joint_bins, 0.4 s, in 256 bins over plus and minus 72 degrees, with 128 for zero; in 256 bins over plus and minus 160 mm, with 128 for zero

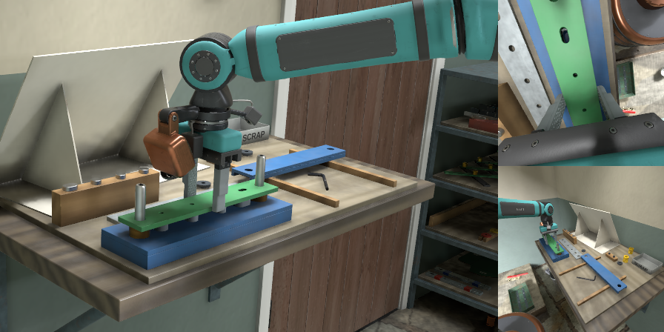R joints -57 -2 106 0 76 -58, 371 473 72, 0 0 -100, -91 -41 0, 56. Base. Camera -734 896 493, 87 -39 -29, -39 -92 7

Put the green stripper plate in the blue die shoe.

128 128 128 128 128 128 164 128 128 128
